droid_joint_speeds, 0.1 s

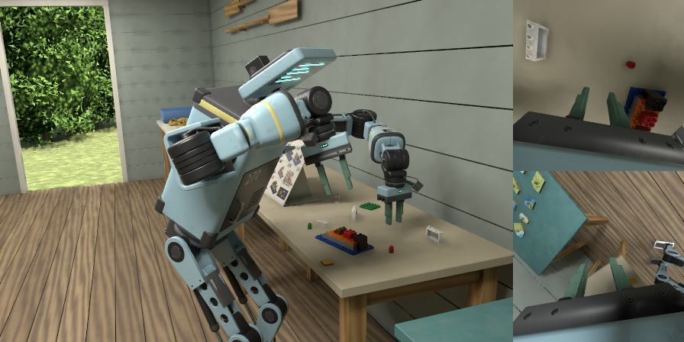R joints 133 62 -81 119 -88 96 -48, 475 -295 323, 31 0 -95, -92 -25 -30, 40. L joints 119 38 -106 99 -91 74 25, 517 188 84, 0 -1 -100, -58 -81 1, 33. Torso joints 401. Base. Camera 788 -1296 615, -46 86 -23, 89 46 -4

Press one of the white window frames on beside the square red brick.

[0.00, 0.00, 0.00, 0.00, 0.00, 0.00, 0.00, 0.63, -0.11, -0.13, 0.12, -1.02, 0.19, 0.05, -1.09, 0.70, 0.000, 0.000, 0.000, 0.00]
